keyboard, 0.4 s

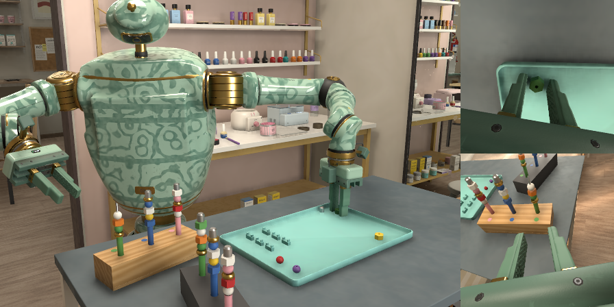R -320 267 810, 73 50 -46, -53 -1 -85, 30. L 266 393 1042, 0 100 1, 40 1 -92, 28. Base. Camera 410, 0 23 97, 100 1 0

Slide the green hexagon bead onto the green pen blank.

L> x28
